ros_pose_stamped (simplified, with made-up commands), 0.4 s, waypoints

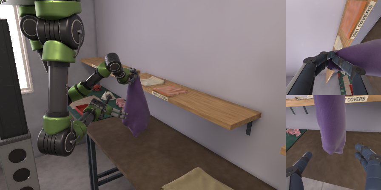R 425 59 1072, 84 20 -50, 23 -97 0, 110, tips 0 -64 146, 12 62 147, -12 63 147. L 548 66 1277, 87 45 -21, -17 -12 -98, 0, tips 0 5 143, 12 -4 145, -12 -8 145. Base. Camera -127 -1029 1607, 53 78 -33, 83 -56 0
right_pose: {position: {x: 0.4245, y: 0.0586, z: 1.0718}, orientation: {x: -0.861, y: -0.101, z: -0.495, w: 0.057}}
right_gripper: {position: 0.1099}
right_thumb: {thumb_x: 0.0000, thumb_y: -0.0643, thumb_z: 0.1457}
right_index: {index_x: 0.0115, index_y: 0.0625, index_z: 0.1470}
right_middle: {middle_x: -0.0115, middle_y: 0.0630, middle_z: 0.1466}
left_pose: {position: {x: 0.5475, y: 0.0665, z: 1.2771}, orientation: {x: -0.669, y: 0.397, z: -0.335, w: 0.532}}
left_gripper: {position: 0.0000}
left_thumb: {thumb_x: 0.0000, thumb_y: 0.0051, thumb_z: 0.1435}
left_index: {index_x: 0.0115, index_y: -0.0043, index_z: 0.1451}
left_middle: {middle_x: -0.0115, middle_y: -0.0082, middle_z: 0.1452}
base: {forward: 0.0000, left: 0.0000, turn_left: 0.000}

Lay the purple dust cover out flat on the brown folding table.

right_pose: {position: {x: 0.4388, y: 0.0615, z: 1.0636}, orientation: {x: -0.861, y: -0.101, z: -0.495, w: 0.057}}
right_gripper: {position: 0.1261}
right_thumb: {thumb_x: 0.0000, thumb_y: -0.0734, thumb_z: 0.1462}
right_index: {index_x: 0.0115, index_y: 0.0725, index_z: 0.1470}
right_middle: {middle_x: -0.0115, middle_y: 0.0721, middle_z: 0.1471}
left_pose: {position: {x: 0.5478, y: 0.0665, z: 1.2771}, orientation: {x: -0.668, y: 0.398, z: -0.336, w: 0.531}}
left_thumb: {thumb_x: 0.0000, thumb_y: 0.0027, thumb_z: 0.1425}
left_index: {index_x: 0.0115, index_y: -0.0027, index_z: 0.1445}
left_middle: {middle_x: -0.0115, middle_y: -0.0058, middle_z: 0.1442}
